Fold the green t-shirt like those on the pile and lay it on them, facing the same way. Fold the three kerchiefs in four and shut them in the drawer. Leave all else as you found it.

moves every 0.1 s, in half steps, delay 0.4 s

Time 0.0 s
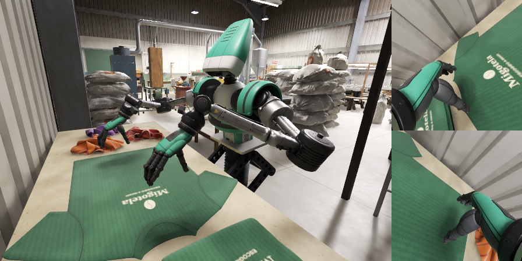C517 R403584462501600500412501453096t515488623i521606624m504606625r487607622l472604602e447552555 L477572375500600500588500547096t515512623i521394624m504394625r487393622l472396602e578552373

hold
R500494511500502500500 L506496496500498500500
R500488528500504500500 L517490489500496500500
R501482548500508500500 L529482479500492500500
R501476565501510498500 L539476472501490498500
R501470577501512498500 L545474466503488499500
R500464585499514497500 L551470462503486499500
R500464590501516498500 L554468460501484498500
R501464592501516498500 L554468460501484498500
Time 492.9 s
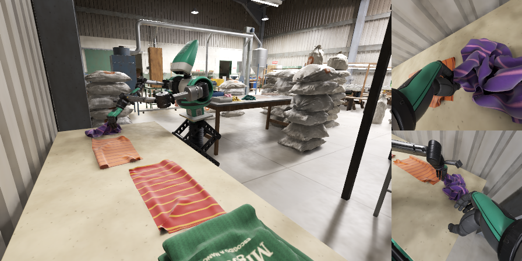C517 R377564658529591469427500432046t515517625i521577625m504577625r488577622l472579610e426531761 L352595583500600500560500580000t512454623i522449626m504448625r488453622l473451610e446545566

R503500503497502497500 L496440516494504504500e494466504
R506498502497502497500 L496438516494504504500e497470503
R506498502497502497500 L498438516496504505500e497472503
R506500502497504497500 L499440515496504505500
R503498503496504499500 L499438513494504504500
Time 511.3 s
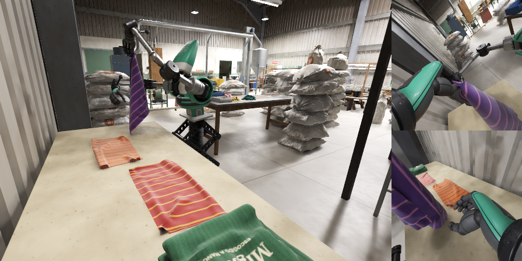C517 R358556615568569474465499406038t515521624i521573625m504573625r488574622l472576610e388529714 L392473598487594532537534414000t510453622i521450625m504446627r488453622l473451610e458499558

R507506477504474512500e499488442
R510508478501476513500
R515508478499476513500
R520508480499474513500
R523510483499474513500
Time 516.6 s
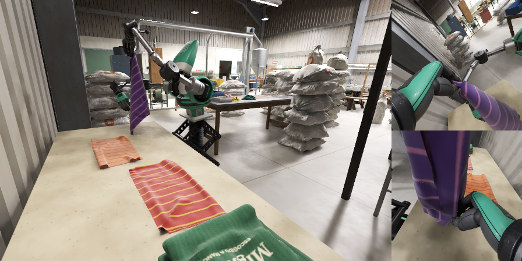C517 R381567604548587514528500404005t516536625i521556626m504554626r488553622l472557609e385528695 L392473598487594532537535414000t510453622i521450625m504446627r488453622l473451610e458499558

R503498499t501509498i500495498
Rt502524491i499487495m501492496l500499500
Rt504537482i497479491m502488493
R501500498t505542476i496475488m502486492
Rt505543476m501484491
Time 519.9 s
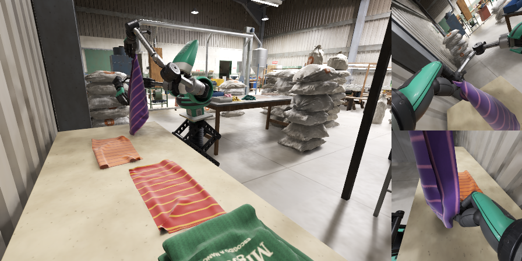C517 R373558617554584499498500400000t512545623i521547625m502547625r488547622l472549609e388525713 L396475593488595529537532413000t510453622i521450625m504446627r488453622l473451610e460501554

Le505494498
R500498500
hold
hold
hold
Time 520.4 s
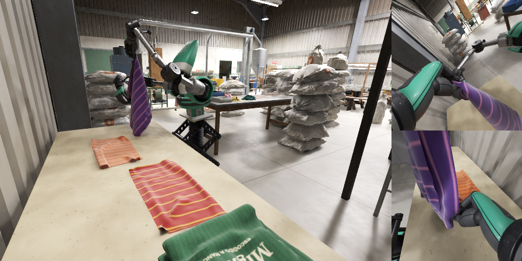C517 R372557619555584496493500400000t512545623i521547625m502547625r488547622l472549609e389524716 L396476592488595529537531412000t510453622i521450625m504446627r488453622l473451610e461501553

hold
hold
hold
hold
hold
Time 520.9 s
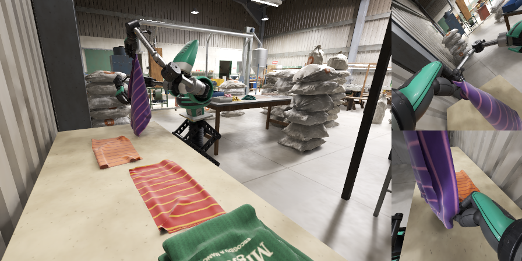C517 R372557619555584496493500400000t512545623i521547625m502547625r488547622l472549609e389524716 L396476592488595528537531412000t510453622i521450625m504446627r488453622l473451610e461501553

hold
hold
hold
hold
hold
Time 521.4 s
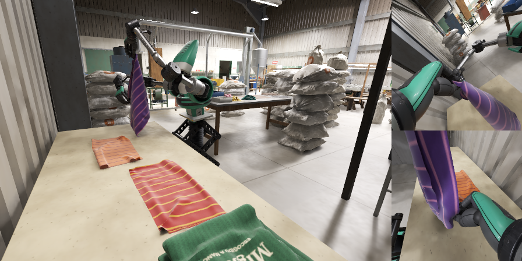C517 R372557619555584496493500400000t512545623i521547625m502547625r488547622l472549609e389524716 L396476592488595528537531412000t510453622i521450625m504446627r488453622l473451610e461501553

hold
hold
hold
hold
R501492509499504502500 L506502496
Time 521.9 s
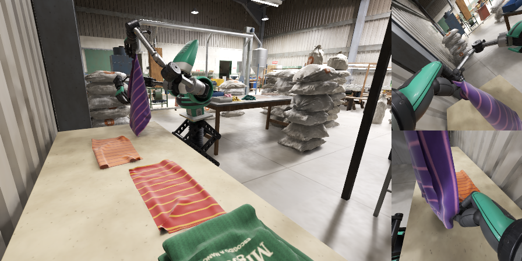C517 R372557619555584496493500400000t512545623i521547625m502547625r488547622l472549609e389524716 L396476592488595528537531412000t510453622i521450625m504446627r488453622l473451610e461501553

R500484517499510504500 L509504493498500499500
R502476524496514505500 L513506488496500499500
R501470530496518505500 L516508485496500499500
R502466535498522506500 L519510484497500497500
R504462536497522507500 L520512482497500497500
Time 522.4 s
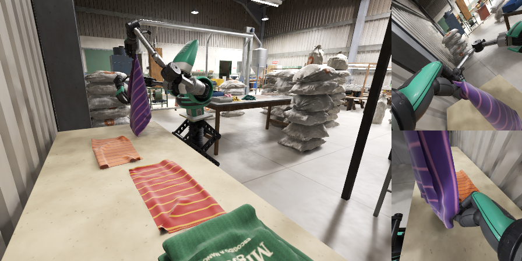C517 R372555620553584494489500401000t512545623i521547625m502547625r488547622l472549609e390523719 L397476591488595528537531412000t510453622i521450625m504446627r488453622l473451610e462501552

R504462536497522507500 L520512480496500499500
R502460533497524507500 L520512480494500498500
R503458531497524507500 L520512480494500498500
R506458528495524507500 L520512480494500498500
R508458524497522507500 L520512480
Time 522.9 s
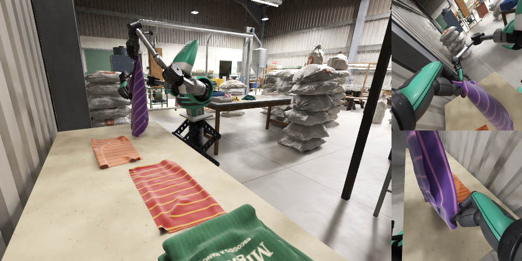C517 R372546629545587482471495405000t512545623i521548625m502547625r488547622l472549609e397522733 L402479586490596525538527411000t510453622i521450625m504446627r488453622l473451610e464504548

R509456523497522507500 L522514481497500497500
R513456518496522509500 L520514480495500496500
R514456514498522510500 L520514480
R515456512502522511500 L520514480496502499500
R515454510501522513500 L520516480
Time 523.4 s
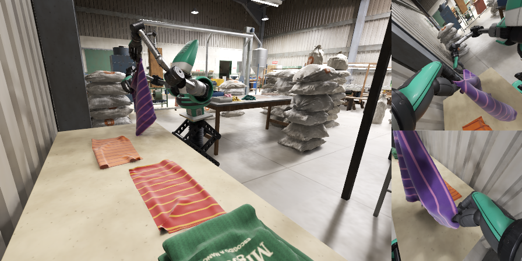C517 R373536635535589471453490412000t512545623i521548625m502547625r488547622l472549609e403521742 L407483581491597521538523411000t510453622i521450625m504446627r488453622l473451610e467507544

R516452508501520513500 L522514481498500499500
R516454508503520514500 L522514481496500499500
R514452508503520514500 L520514482e522508483
R514452508503520514500e504478500 L520516482498500499500
R516452508503520514500e503476497 L520516480498500499500
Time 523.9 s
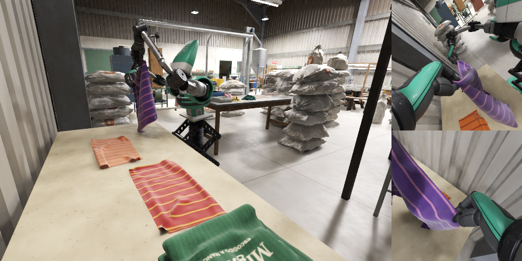C517 R376523639516592465436483425000t512546623i521548625m502547625r488547622l472549609e408520747 L413488575493598518538519410000t510453622i521450625m504446627r488453622l473451610e472511539

R516450508503522514500e500476494 L520516480497500497500
R515450506503520514500e498472489 L520516480e527508485
R515450506501520513500 L522518483496500499500e537504482
R515454506502518511500 L520516482
R513458505502516511500 L518512486498500499500
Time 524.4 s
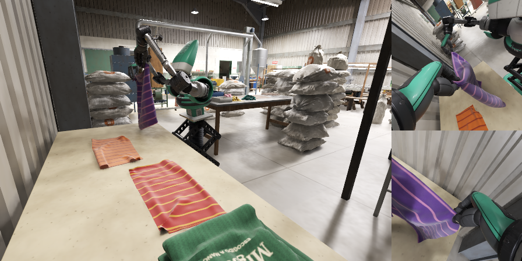C517 R379510641497594466425475439000t512546623i522548625m502547625r488547622l472549609e409514746 L418492569494599515538517409000t510453622i521450625m504446627r488453622l473451610e477514535

R509466504503514510500 L513510488
R507474503502512507500 L508508490
R504486501 L505506493
L503502499498500499500
hold
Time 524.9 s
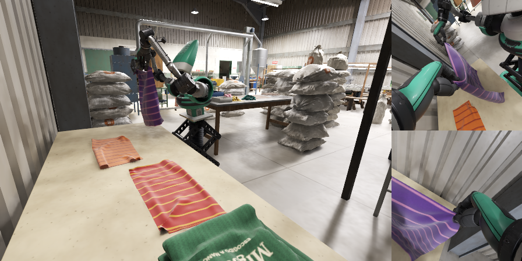C517 R382498642481593470419468451000t512546623i522548625m502547625r488547622l472549609e408507742 L423496565494599513539515409000t510452622i521450625m504446627r488453622l473451610e484516531

hold
hold
hold
hold
hold
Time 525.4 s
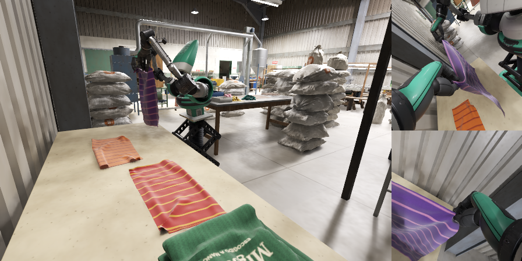C517 R383497642479593471419466453000t512546623i522548625m502547625r488547622l472549609e408505741 L424497564495599513539514409000t510452622i521450626m504446627r488453622l473451610e484517531

hold
hold
hold
hold
hold
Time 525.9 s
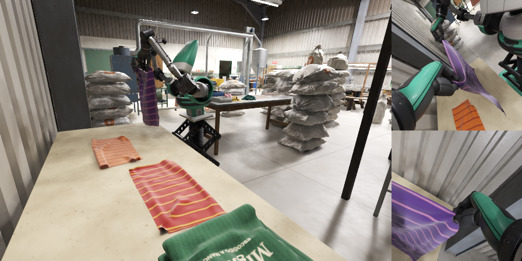C517 R383497642479593471419466453000t512546623i522548625m502547625r488547622l472549609e408505741 L424497564495599513539514409000t510452622i521450626m504446627r488453622l473451610e484517531

hold
hold
hold
hold
hold
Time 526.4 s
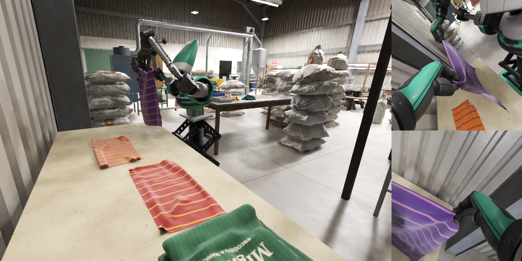C517 R382497642479593471418466453000t512546623i522548625m502547625r488547622l472549609e408505741 L424497564495599513539514409000t510452622i521450626m504446627r488453622l473451610e484517531

hold
hold
hold
hold
hold
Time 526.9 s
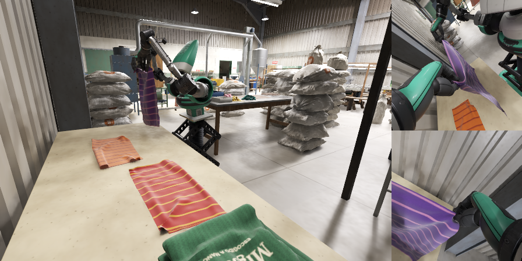C517 R382497642479593471418466453000t512546623i522548625m502547625r488547622l472549609e408505741 L424497564495599513539514409000t510452622i521450626m504446627r488453622l473451610e484517531

hold
hold
hold
hold
hold
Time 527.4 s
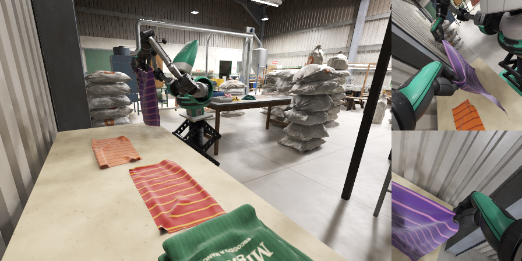C517 R382497642479593471418466453000t512546623i522548625m502547625r488547622l472549609e408505741 L424497564495599513539514409000t510452622i521450626m504446627r488453622l473451610e484517531

B499501500
B497505500
L503498499 B495510500
B491517500
B487523500
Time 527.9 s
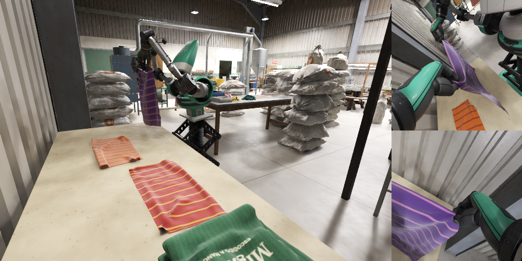C517 R382497642479593471418467453000t512546623i522548625m502547626r488547622l472549609e408505741 L424497564495599513539514409000t510452622i521450626m504446627r488453622l473451610e485517531

B484528500
B482533501
B480537501
B478540500
B476543500
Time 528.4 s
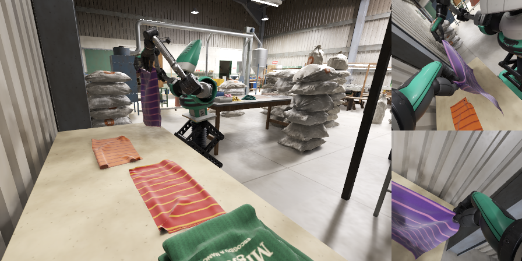C517 R392497636479593470418467453000t512546623i522548625m502547626r488547622l472549609e418505735 L433497558495599513539514409000t510452622i521450626m504446627r488453622l473451610e494517525

B474546501
B474546501
B474546500
L500500500 B475546500
B476544501
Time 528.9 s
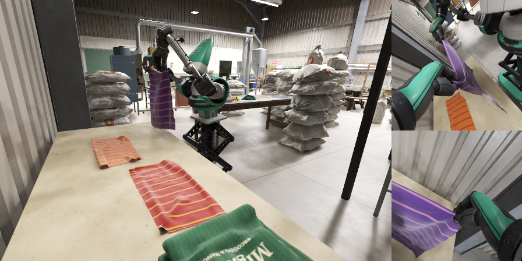C517 R414497622479593470419467453000t512546623i522548625m502547626r488547622l472549609e439505721 L455497544495599513539514409000t510452622i521450626m504446627r488453622l473451610e516517511

B478541501
B479537500
B481533500
B484528501
B488523500
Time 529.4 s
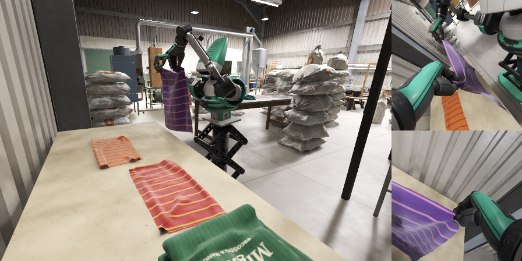C517 R437497607479593471419466452000t512546623i522548625m502547626r488547622l472549609e462505706 L479497528494599513539514409000t510452622i521450626m504446627r488453622l473451610e540517496

B491517500
B494511500
B497505500
hold
hold
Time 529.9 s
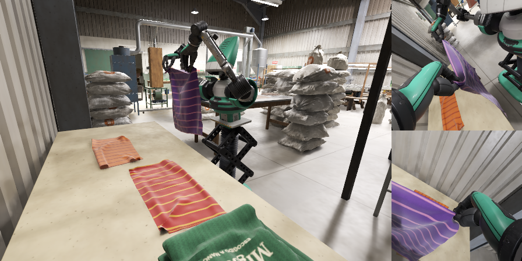C517 R451496598479593471419466452000t512546623i522548625m502547626r488547622l472549609e476505697 L493497520494599513539514409000t510452622i521450626m504446627r488453622l473451610e553517487

hold
hold
hold
hold
hold
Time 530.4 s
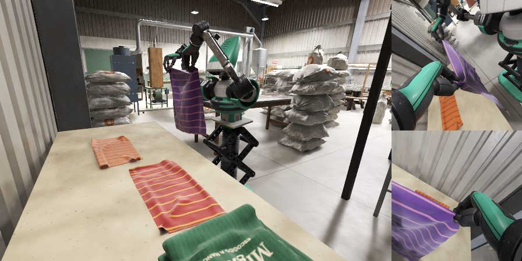C517 R452497598479593470419467452000t512546623i522548625m502547626r488547622l472549609e477505697 L494497520495599513539514409000t510452622i521450626m504446627r488453622l473451610e555517486

hold
hold
hold
hold
hold
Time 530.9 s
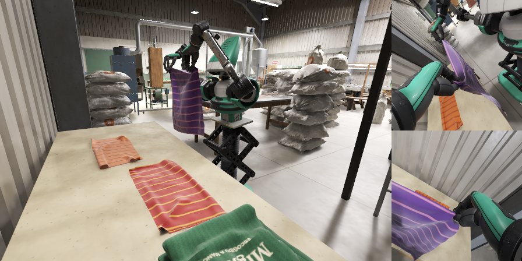C517 R452497597479593470419466452000t512546623i522548625m502547626r488547622l472549609e477505696 L494497519494599513539514409000t510452622i521450626m504446627r488453622l473451610e555517486

hold
hold
hold
hold
hold
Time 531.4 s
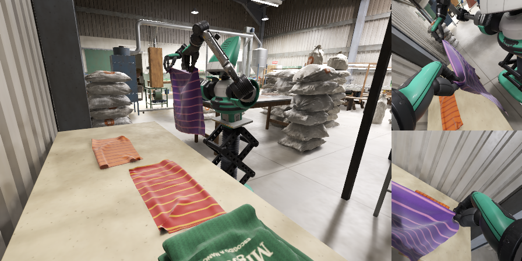C517 R452497597479593470419466452000t512546623i522548625m502547626r488547622l472549609e477505697 L494497519494599513539514409000t510452622i521450626m504446627r488453622l473451610e555517486

hold
hold
hold
hold
hold
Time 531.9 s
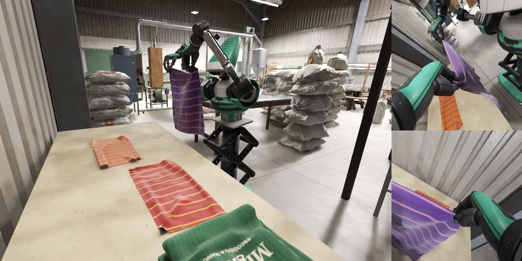C517 R452497597479593470419466452000t512546623i522548625m502547626r488547622l472549609e477505697 L494497519494599513539514409000t510452622i521450626m504446627r488453622l473451610e555517486

hold
hold
hold
hold
hold
R500506500 L500510500
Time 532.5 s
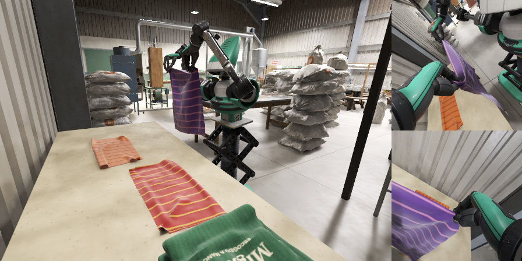C517 R452497597479593470419466452000t512546623i522548625m502547626r488547622l472549609e477505697 L494497519494599513539514409000t510452622i521450626m504446627r488453622l473451610e555517486

R500514500502500501500 L499524502498500499500
R500522500 L499536502496498500500
R500524500502500501500 L500546500496498500500
R500528500 L500552500496498500500
R498530499501500503500 L498554499494498500500
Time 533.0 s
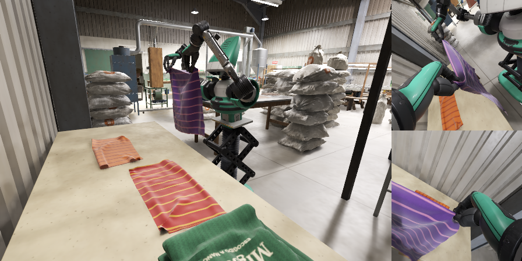C517 R452498597479593471419466452000t512546623i522548625m502547626r488547622l472549609e477506697 L494499519495599513539514409000t510452622i521450626m504446627r488453622l473451610e555518486

R498530499 L498552499494498500500
R498528499502500501500 L498548499496498500500
R498526499504500501500 L496544499495496502500
R496526499 L496540499493496502500e519512494
R496524499501502503500 L496534499493498502500e517508496
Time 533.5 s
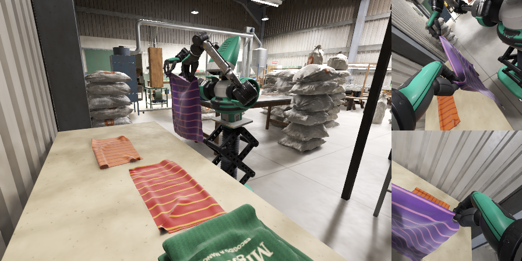C517 R452505597477593472419466452000t512546623i522548625m502547626r488547622l472549609e477509699 L493512520494600508541509409000t510452622i521450626m504446627r488453622l473451610e560526483

R494520498 L495530496495498502500e514508497
R487518495 L488524491496496505500
R478516490 L481520488495494507500
R470516484500500500500 L470520482495494509500
R460514481 L464516478494496511500
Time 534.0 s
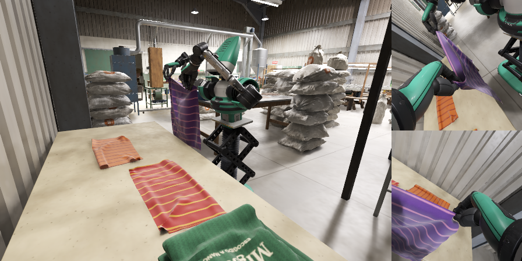C517 R451513597476594474420466451000t512546623i522549625m502547626r488547622l472549609e477512699 L492523519493600503543505410000t510452622i521450626m504446627r488453622l473451610e565530482

R454512476 L458514475496496511500
R450512475 L454514474496494509500
R448512474e486494480 L450516473495494509500
R448512474e487494482 L450516473494494511500
R452514475e486496480 L452516473494494511500
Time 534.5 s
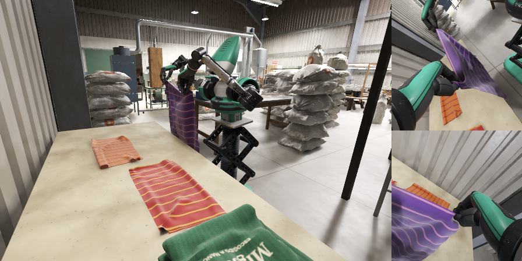C517 R443517593476594475420466451000t512547623i522549625m502547626r488547622l472549609e474512697 L484527515485599498547505412000t510452622i521450626m504446627r488453622l473451610e564532482

R455516477e486498480 L459518474494494511500
R458518480e488498481 L464520478496494511500
R462520481 L467524481496494511500
R466524483 L467526481496494509500
R466526483 L467528481496494509500
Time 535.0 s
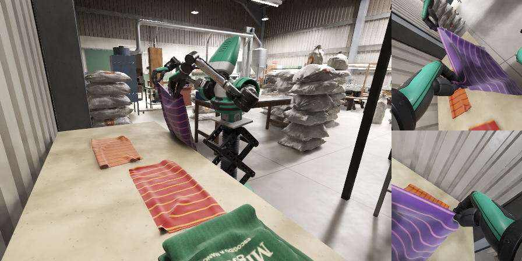C517 R430522585476594475419466451000t512547623i522549625m502547626r488547622l472549609e470511691 L471532508477597493551506414000t510452622i521450626m504446627r488453622l473451610e559533483

R466530483 L468532482496496511500
R468532483 L471534480496494511500e507512498
R468532483 L471534480498494510500
R470532484 L471536480498494510500
R467534485 L470538482496494509500
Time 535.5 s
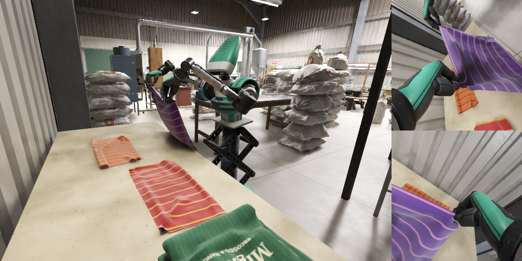C517 R420528580476594475420466451000t512547623i522549625m502547626r488547622l472549609e467512687 L461538503469594489554508416000t510452622i521450626m504446627r488453622l473451610e558537484

R467534485500500500500 L472538483496494509500
R470536484 L472538483496494509500
R472536485e491504484 L474538484496494511500
R472534485 L474538484496494509500
R472532485499500502500 L474538484496496509500
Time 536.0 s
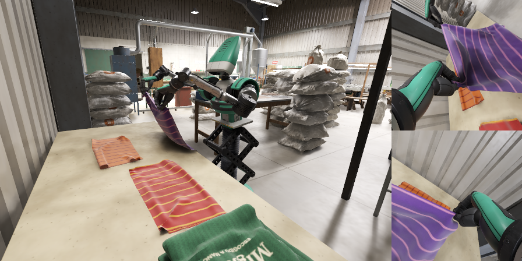C517 R412538576476594475419466451000t512547623i522549625m502547626r488547622l472549609e464514682 L453548499462591486558512419000t510452622i521450626m504446627r488453622l473451610e559541484

R469534486499500504500 L472538483497496507500
R471536487497500503500 L472538483499496508500
R471536487497502503500 L474538484499494508500
R471536487 L476538484497494507500
R473536486499500504500 L476538484497496507500
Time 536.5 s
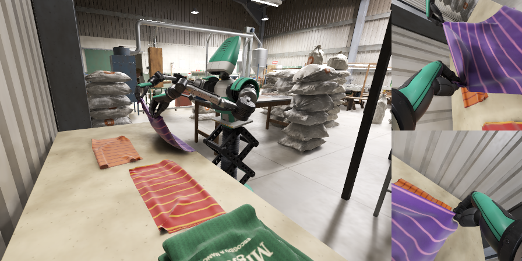C517 R404548572476594475420466451000t512547623i522549625m502547626r488547622l472549609e461517677 L445558494455587482560515421000t510452622i521450626m504446627r488453622l473451610e558546485

R473536487497500503500 L475538486499496508500
R473536487497502503500e494508483 L476538484499496508500
R475536488497502503500 L475540486498496506500
R476534489499500504500 L479536488498496506500
R478532490499500504500 L483534489500496506500
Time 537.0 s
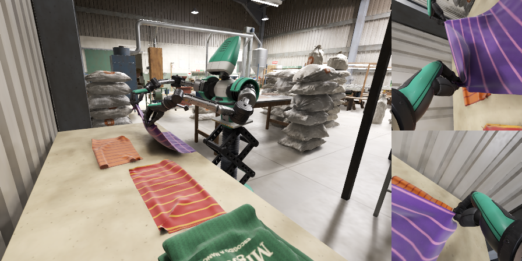C517 R397558568473593473421463452000t512547623i522549625m502547626r488547622l472549609e459521673 L438568490450584479562518424000t510452622i521450626m504446627r488453622l473451610e555551487

R481524493 L486526491500496506500
R487516495 L489520494
R494506498 L495508496
L499500497
hold
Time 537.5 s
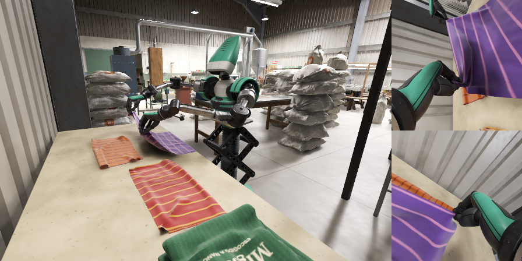C517 R390568564471592472421461452000t512547623i522548625m502547626r488547622l472549609e457524668 L432578487446581477563522426000t510452622i521450626m504446627r488453622l473451610e553555490

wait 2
R499500502
hold
B504500500
B512500500
B519500500
R493506497500500500500 B525500500
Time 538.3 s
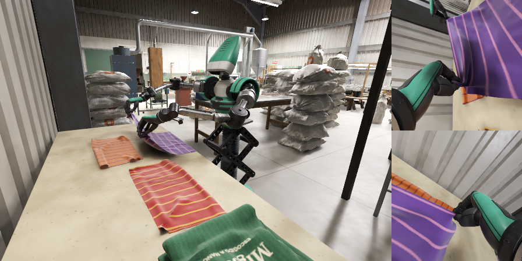C517 R389569564471591472421460453000t512547623i522548625m502547626r488547622l472549609e457525667 L430580486445580477564522426000t510452622i521450626m504446627r488453622l473451610e552556491

R494504498 B529500501
B531500501
B529500500
B525500500
B519500500
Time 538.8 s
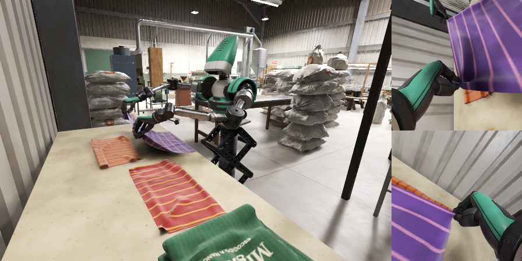C517 R383569560470591472422460453000t512547623i522548625m502547626r488547622l472549609e450525664 L424580483445580477564522426000t510452622i521450626m504446627r488453622l473451610e545556487

B512500500
hold
hold
hold
hold
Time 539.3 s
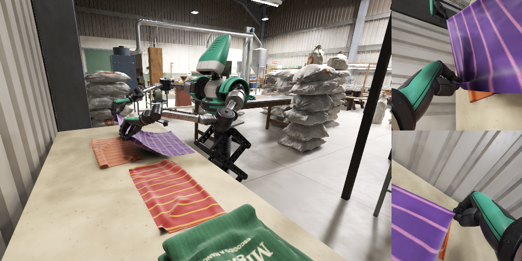C517 R369570553470591472422460453000t512547623i522548625m502547626r488547622l472549609e437525656 L410580475445581477564522426000t510452622i521450626m504446627r488453622l473451610e532556480

hold
hold
hold
hold
R502498501
